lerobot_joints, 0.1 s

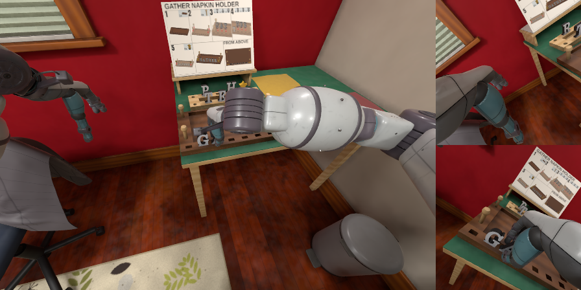R joints 101 50 -71 135 35 -90 76, 647 -105 52, 12 1 -99, 99 2 12, 22, tips 22 37 153, 29 79 155, 6 79 154. L joints 82 49 -27 120 48 -98 40, 730 279 135, 0 0 -100, -100 0 0, 119, tips 22 14 152, 30 -130 154, 6 -130 154. Torso joints 272. Base. Camera 257 -18 458, 65 -15 -75, -23 -97 0
{"right_j1.pos": 100.8, "right_j2.pos": 50.0, "right_j3.pos": -70.7, "right_j4.pos": 135.2, "right_j5.pos": 35.1, "right_j6.pos": -90.4, "right_j7.pos": 75.7, "right_grip.pos": 18, "right_thumb_x.pos": 21.7, "right_thumb_y.pos": 37.1, "right_thumb_z.pos": 153.1, "right_index_x.pos": 29.4, "right_index_y.pos": 79.4, "right_index_z.pos": 154.7, "right_middle_x.pos": 5.9, "right_middle_y.pos": 79.1, "right_middle_z.pos": 154.4, "left_j1.pos": 81.8, "left_j2.pos": 49.0, "left_j3.pos": -26.9, "left_j4.pos": 120.0, "left_j5.pos": 47.6, "left_j6.pos": -98.2, "left_j7.pos": 39.9, "left_grip.pos": 100, "left_thumb_x.pos": 21.5, "left_thumb_y.pos": 13.6, "left_thumb_z.pos": 151.9, "left_index_x.pos": 29.9, "left_index_y.pos": -129.6, "left_index_z.pos": 153.6, "left_middle_x.pos": 5.8, "left_middle_y.pos": -130.1, "left_middle_z.pos": 154.5, "t1.pos": 272.0, "forward.pos": 0.0, "left.pos": 0.0, "turn_left.pos": 0.0}

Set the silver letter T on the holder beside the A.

{"right_j1.pos": 100.8, "right_j2.pos": 50.0, "right_j3.pos": -70.7, "right_j4.pos": 135.2, "right_j5.pos": 35.1, "right_j6.pos": -90.4, "right_j7.pos": 75.7, "right_grip.pos": 23, "right_thumb_x.pos": 21.8, "right_thumb_y.pos": 34.0, "right_thumb_z.pos": 152.9, "right_index_x.pos": 29.4, "right_index_y.pos": 82.0, "right_index_z.pos": 154.1, "right_middle_x.pos": 6.0, "right_middle_y.pos": 82.1, "right_middle_z.pos": 154.5, "left_j1.pos": 81.8, "left_j2.pos": 49.0, "left_j3.pos": -26.9, "left_j4.pos": 120.0, "left_j5.pos": 47.6, "left_j6.pos": -98.2, "left_j7.pos": 39.9, "left_grip.pos": 100, "left_thumb_x.pos": 21.5, "left_thumb_y.pos": 13.6, "left_thumb_z.pos": 151.9, "left_index_x.pos": 29.9, "left_index_y.pos": -129.6, "left_index_z.pos": 153.6, "left_middle_x.pos": 5.8, "left_middle_y.pos": -130.1, "left_middle_z.pos": 154.5, "t1.pos": 272.0, "forward.pos": 0.1, "left.pos": 0.0, "turn_left.pos": 0.0}
